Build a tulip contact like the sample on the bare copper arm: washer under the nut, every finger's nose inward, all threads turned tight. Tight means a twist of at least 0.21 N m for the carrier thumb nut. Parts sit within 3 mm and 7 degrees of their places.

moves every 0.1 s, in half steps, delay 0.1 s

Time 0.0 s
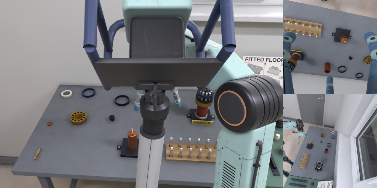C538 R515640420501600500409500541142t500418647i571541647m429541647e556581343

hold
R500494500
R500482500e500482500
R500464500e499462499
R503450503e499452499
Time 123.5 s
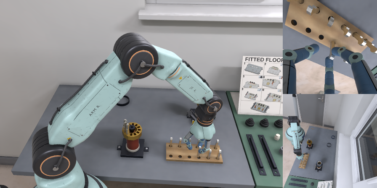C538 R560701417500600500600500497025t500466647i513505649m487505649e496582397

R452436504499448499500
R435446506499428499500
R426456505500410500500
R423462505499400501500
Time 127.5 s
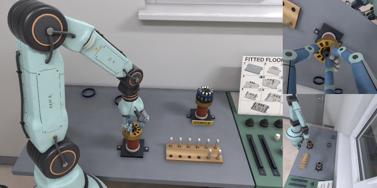C538 R492680426501600503400501509025t500466647i513505649m487505649e444556383

Ri497500499m503500499
Ri501500500m499500500
R500498500t500497500i502501500m498501500
R501488499t500495500i504502500m496502500
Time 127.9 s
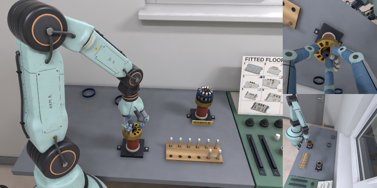C538 R492679426501600503400501509027t500466647i514506649m486506649e444556383

R506478497t500499500
R517476498500506500500t500504500i505504499m495504499
R533480497499516501500t500508500i508506498m491507498
R553496495499534501500t500509500i506505498m493506498
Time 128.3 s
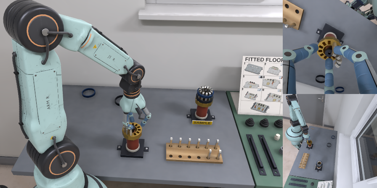C538 R496675425501600502401501515035t500467647i520509648m481510648e444556382

R572512493501554501500m496503499
R581520491501574501500i501502500
R587524491500588503500m501500500
R584524491499594501500
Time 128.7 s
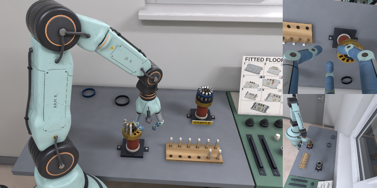C538 R513678423500600502422499562037t500473647i523513647m477513647e456559388

R580522492499596501500
R574520492500596500500
R571520492500596500500
R568520492500598500500
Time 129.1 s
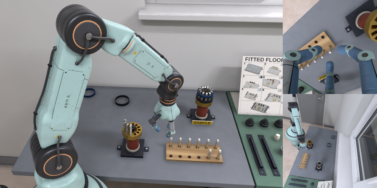C538 R528682421500600502474498597037t500474647i523513647m478513647e466563392

R568520492499598501500
R570520493499598501500
R571520492500598500500
R574520492500598500500
